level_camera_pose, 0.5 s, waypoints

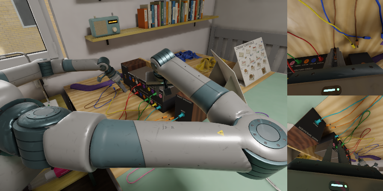R 60 393 648, 2 82 57, -100 0 4, 21. L -176 551 978, 36 89 27, -60 0 80, 12. Base. Camera 595, -3 53 85, 100 7 0
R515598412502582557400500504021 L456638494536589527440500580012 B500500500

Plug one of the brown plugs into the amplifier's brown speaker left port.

L459637496536589527440500580000
